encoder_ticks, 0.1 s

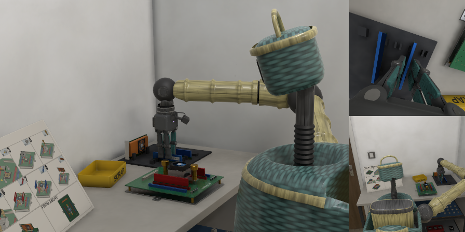R joints 126 61 59 90 -73 -91 21, 760 -495 46, 0 0 -100, -7 100 0, 19. Torso joints 405. Base. Camera -400 1155 642, 55 -81 -22, -83 -56 -3
3486,2739,2717,3068,1215,1009,2282,19,405,0,0,2048

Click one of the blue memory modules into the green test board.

3487,2740,2717,3068,1215,1009,2282,0,405,0,0,2048
